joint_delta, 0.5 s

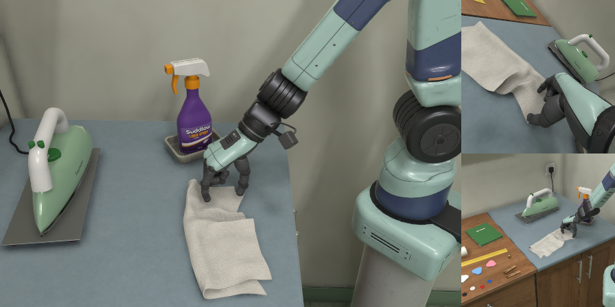R joints -45 12 -1 134 -76 -14 59, 264 321 17, 2 4 -100, 41 91 5, 36, tips 15 12 124, 15 81 126, 6 43 74, -10 40 66, -21 39 60. Camera -288 812 635, 60 -56 -57, -68 -73 0

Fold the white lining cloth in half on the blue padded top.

R513508499487468492522499t500500500i500500500m500500500r500500500l501500499
